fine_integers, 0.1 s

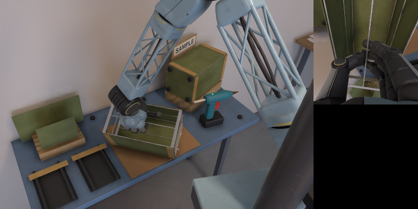R 582 321 176, 48 -22 -85, -78 34 -53, 0, tips 0 -5 175, 30 0 176, 0 13 179, -30 1 175. Base. Camera -243 426 986, 74 -16 -65, -19 -98 3
58245,32071,17647,-15125,23180,-6711,0,0,-488,17485,3034,9,17607,0,1286,17874,-3034,112,17547,0,0,0

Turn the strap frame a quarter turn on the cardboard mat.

61451,30633,17049,-15731,24117,-5081,0,0,713,16868,3034,-183,17474,0,120,17471,-3034,-7,17511,-15,-1,2
